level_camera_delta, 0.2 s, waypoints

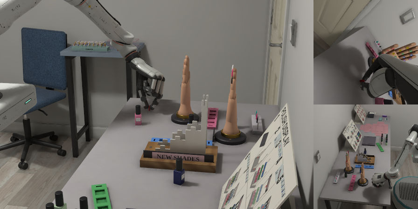R -34 594 1686, -9 95 -30, 97 2 -23, 0, tips 21 54 175, 23 78 177, 9 63 97, -14 58 86, -31 57 78. Base. Camera 627, 0 33 94, 100 1 0

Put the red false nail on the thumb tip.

R500499499t500500500i500500500m500500500r500501500l501500500 B501500499
